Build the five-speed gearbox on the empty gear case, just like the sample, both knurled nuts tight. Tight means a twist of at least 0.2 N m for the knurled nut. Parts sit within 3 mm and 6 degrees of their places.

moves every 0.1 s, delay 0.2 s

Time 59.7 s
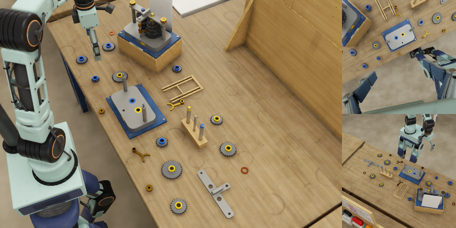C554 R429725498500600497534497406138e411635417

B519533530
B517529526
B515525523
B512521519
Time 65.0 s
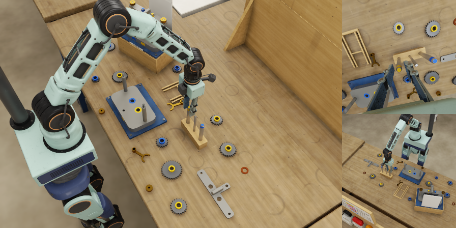C554 R522787467500600500550500413034e460657451

hold
hold
hold
hold
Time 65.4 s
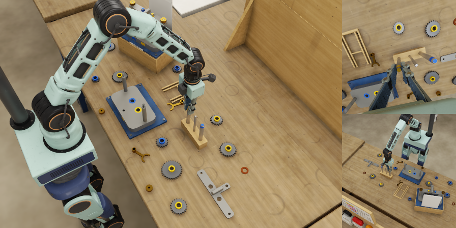C554 R522787467500600500550500413016e460657451

hold
R500488500
R499474501
R494462503
R486460506
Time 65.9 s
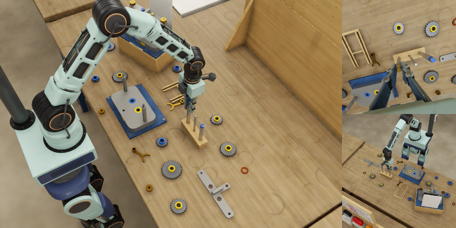C554 R522782468500600500550500413016e457654450

R471474512
R458492516500500500500
R453502520
R452502520
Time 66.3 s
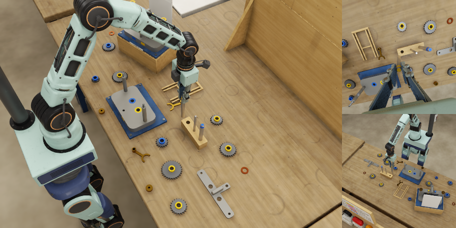C554 R507771473501600500550500413016e446646447

R453503519
R452503520
R454502519
R455502518
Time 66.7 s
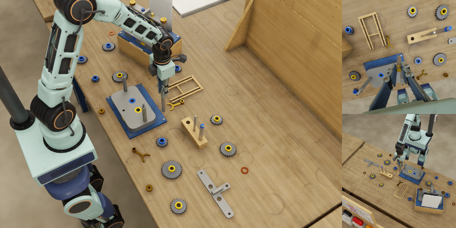C554 R489773481501600500550500413016e435642447

R463501515
R473501511
R486500506
hold
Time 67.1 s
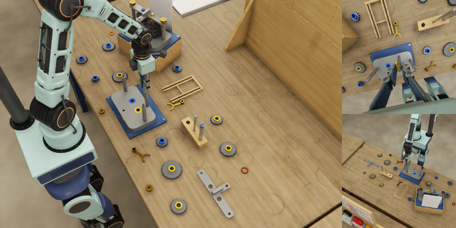C554 R473774488501600500550500413016e428640447

R500499500
hold
R499500499
R493501497
